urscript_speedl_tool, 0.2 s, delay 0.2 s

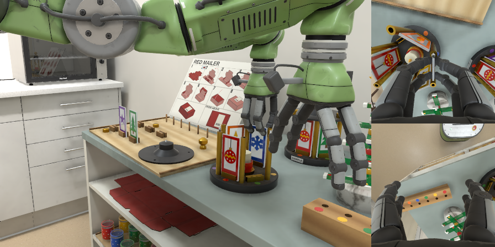R 195 177 471, 0 100 0, -33 0 94, 126, tips 18 -74 147, 18 74 147, -18 74 147, -18 -74 147. L 197 229 832, 1 100 0, 71 -1 70, 0, tips 18 7 146, 18 -7 146, -18 -7 146, -18 8 146. Base. Camera 353, 0 25 97, 100 -1 0

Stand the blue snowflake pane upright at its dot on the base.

speedl(in_tool([0.000, 0.000, 0.000, 0.00, 0.00, 0.00]), a=5) # right
rq_move(0) # right
set_thumb([0.000, 0.000, 0.000]) # right
set_index([0.000, 0.000, 0.000]) # right
set_middle([0.000, 0.000, 0.000]) # right
set_ring([0.000, 0.000, 0.000]) # right
speedl(in_tool([0.000, 0.000, 0.000, 0.00, 0.00, 0.00]), a=5) # left
rq_move(234) # left
set_thumb([0.000, 0.021, 0.000]) # left
set_index([0.000, -0.026, 0.001]) # left
set_middle([0.000, -0.026, 0.001]) # left
set_ring([0.000, 0.021, 0.001]) # left
set_base([0.000, 0.000, 0.00])
